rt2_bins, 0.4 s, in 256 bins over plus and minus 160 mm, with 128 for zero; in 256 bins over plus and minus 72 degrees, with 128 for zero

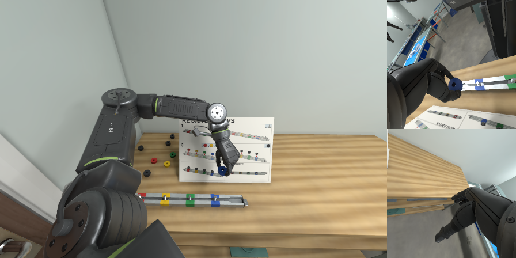R 436 -296 312, 0 0 -100, 100 0 0, 81, tips 13 -10 103, 18 89 104, 3 90 105, -11 90 102, -24 88 86. L 398 201 164, 0 1 -100, 28 96 1, 17, tips 13 -18 104, 13 -58 105, 5 -37 53, -8 -34 48, -18 -34 44. Base. Camera 115 63 549, 58 59 -57, 71 -70 0

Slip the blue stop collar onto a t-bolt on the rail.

0 128 128 128 128 128 128 0 128 128 128 128 128 128 128 128 128 128 128 128 128 128 128 114 118 88 128 128 111 248 128 128 128 128 128 128 128 128 128 128 128 128 128 128 128 128 128 128
